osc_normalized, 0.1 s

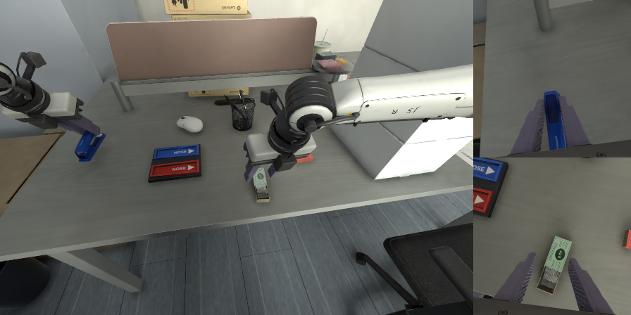R 460 -81 51, 29 14 -95, 22 -97 -8, 57. L 624 415 88, 52 4 -85, 6 -100 -1, 26. Base. Head -3 46. Camera 151 -4 435, 70 -4 -72, -5 -100 0

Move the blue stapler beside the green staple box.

[-0.011, 0.014, 0.011, 0.074, -0.006, 0.186, 0.12, -0.072, -0.171, -0.006, -0.005, -0.003, -0.174, 0.64, 0.000, 0.000, 0.000, 0.000, 0.000]
